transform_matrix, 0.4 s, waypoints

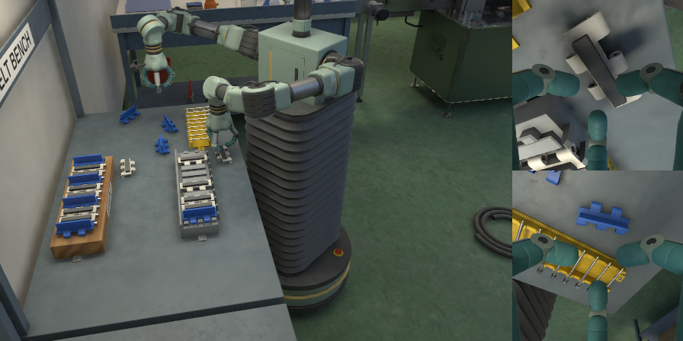R 362 -423 188, 0 0 -100, -59 -81 0, 36, tips 0 -26 133, 22 13 132, -22 13 133. L 336 -112 42, 0 1 -100, -86 52 0, 34, tips 0 25 132, 22 -12 132, -22 -13 132. Base. Camera 1266 962 942, -59 -56 -58, -69 73 -1
right matrix: 0.811 -0.586 0.004 0.362 -0.586 -0.811 0.002 -0.423 0.002 -0.004 -1.000 0.188; gripper: 0.036; thumb: 0.000 -0.026 0.133; index: 0.022 0.013 0.132; middle: -0.022 0.013 0.133
left matrix: -0.518 -0.855 0.001 0.336 -0.855 0.518 0.007 -0.112 -0.006 0.003 -1.000 0.042; gripper: 0.034; thumb: 0.000 0.025 0.132; index: 0.022 -0.012 0.132; middle: -0.022 -0.013 0.132
base: 0.000 0.000 0.000

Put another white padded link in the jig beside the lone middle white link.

left matrix: -0.518 -0.855 0.002 0.336 -0.855 0.518 0.006 -0.112 -0.006 0.001 -1.000 0.014; gripper: 0.030; thumb: 0.000 0.024 0.131; index: 0.019 -0.011 0.131; middle: -0.019 -0.011 0.131
